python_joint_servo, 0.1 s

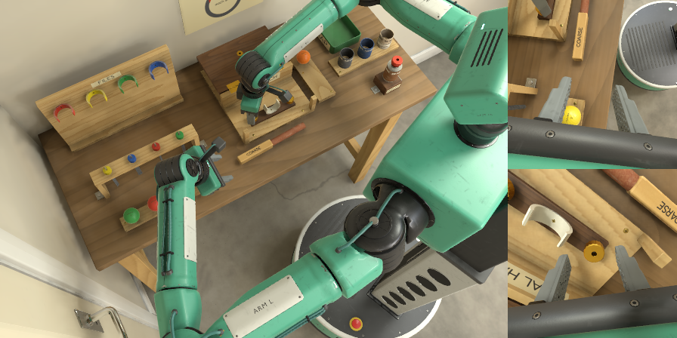R joints 83 11 -99 91 -98 79 54, 544 47 63, 0 0 -100, -45 89 0, 54. L joints 73 74 -81 119 111 -65 105, 462 267 162, -5 -57 -82, -93 33 -18, 50. Torso joints 660. Base. Camera 101 572 1261, 25 -30 -92, -76 -65 0
right.servo_j([1.440, 0.198, -1.735, 1.584, -1.706, 1.383, 0.941])
right.gripper.move(0.054)
left.servo_j([1.271, 1.297, -1.409, 2.085, 1.933, -1.130, 1.827])
left.gripper.move(0.050)
torso.move(0.660)
base.move(0.000, 0.000, 0.000)

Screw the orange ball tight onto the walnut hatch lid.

right.servo_j([1.471, 0.224, -1.725, 1.615, -1.678, 1.401, 0.739])
left.servo_j([1.271, 1.296, -1.409, 2.085, 1.933, -1.131, 1.828])
